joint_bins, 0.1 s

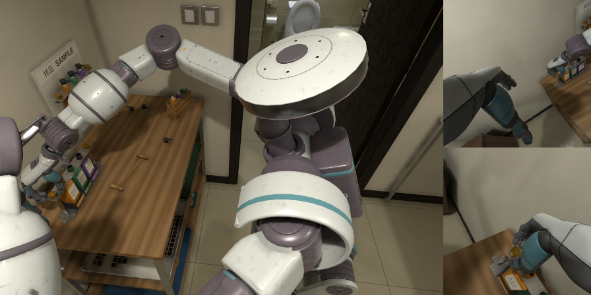R joints 130 21 -119 85 83 -36 37, 854 64 971, 0 -1 -100, 82 58 0, 34, tips 21 31 153, 34 85 155, 9 85 154. L joints 100 57 -30 121 73 -113 46, 610 308 1305, 0 0 -100, -100 0 0, 119, tips 21 14 152, 30 -130 154, 6 -130 154. Torso joints 453. Base. Camera 157 497 1761, 14 -70 -70, -98 -20 1

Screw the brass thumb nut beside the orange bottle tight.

127 127 128 127 129 128 127 72 128 128 128 128 128 128 128 128 128 128 128 128 127 128 129 127 255 128 128 128 128 128 128 128 128 128 128 128 128 128
